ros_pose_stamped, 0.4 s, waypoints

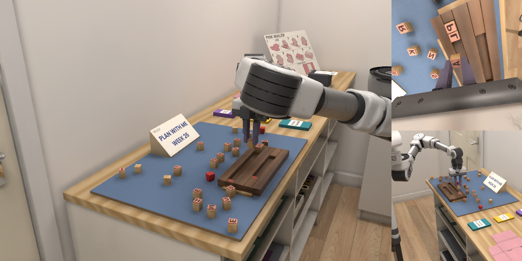R 601 -65 85, 0 0 -100, -99 16 0, 19. Base. Camera 286 883 498, 44 -82 -36, -89 -46 -2
pose: {position: {x: 0.6009, y: -0.0646, z: 0.0851}, orientation: {x: -0.647, y: 0.763, z: 0.002, w: 0.001}}
gripper: {position: 0.0187}
base: {forward: 0.0000, left: 0.0000, turn_left: 0.000}

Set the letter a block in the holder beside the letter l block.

pose: {position: {x: 0.5899, y: -0.0827, z: 0.0798}, orientation: {x: -0.696, y: 0.718, z: -0.002, w: 0.002}}
gripper: {position: 0.0000}
